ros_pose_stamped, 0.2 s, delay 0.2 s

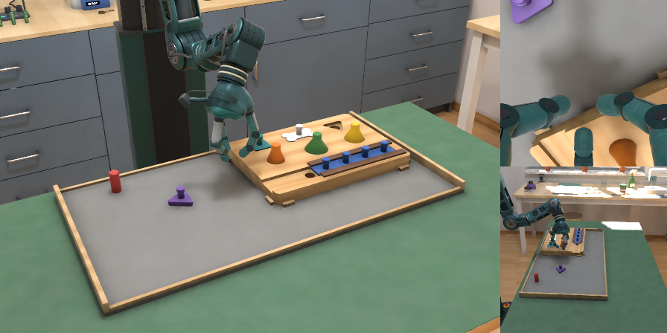R 438 34 98, 0 0 -100, -63 77 0, 30, tips 0 -23 152, 20 12 152, -20 12 153. Base. Camera 1495 -284 699, -82 28 -50, 33 94 -2
pose: {position: {x: 0.4381, y: 0.0342, z: 0.0982}, orientation: {x: -0.337, y: 0.942, z: 0.002, w: 0.001}}
gripper: {position: 0.0298}
thumb: {thumb_x: 0.0000, thumb_y: -0.0228, thumb_z: 0.1520}
index: {index_x: 0.0201, index_y: 0.0116, index_z: 0.1523}
middle: {middle_x: -0.0204, middle_y: 0.0118, middle_z: 0.1527}
base: {forward: 0.0000, left: 0.0000, turn_left: 0.000}

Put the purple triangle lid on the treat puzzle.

pose: {position: {x: 0.4577, y: -0.0642, z: 0.0801}, orientation: {x: -0.296, y: 0.955, z: 0.000, w: 0.002}}
thumb: {thumb_x: 0.0000, thumb_y: -0.0229, thumb_z: 0.1520}
index: {index_x: 0.0203, index_y: 0.0115, index_z: 0.1522}
middle: {middle_x: -0.0197, middle_y: 0.0116, middle_z: 0.1519}
